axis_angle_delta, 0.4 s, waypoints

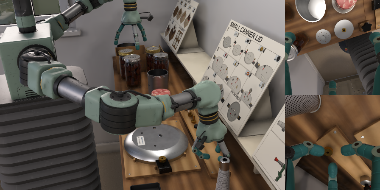R 559 -465 56, 19 -3 -98, -17 98 -6, 34, tips 0 -25 132, 22 13 133, -21 13 132. L 459 160 299, 0 0 -100, 0 -100 0, 142, tips 0 82 147, 71 -41 147, -71 -41 147. Base. Camera 129 -1177 673, 24 87 -43, 96 -29 -5

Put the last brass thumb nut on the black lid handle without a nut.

right position: 3.2 0.5 -3.6; rotation: -0.94 0.32 -0.11 0.5; gripper: 3.4; thumb: 0.0 0.0 -0.1; index: 0.0 0.0 0.0; middle: 0.0 0.0 0.0
left position: 0.1 0.0 0.0
base: 0.0 0.0 0.0
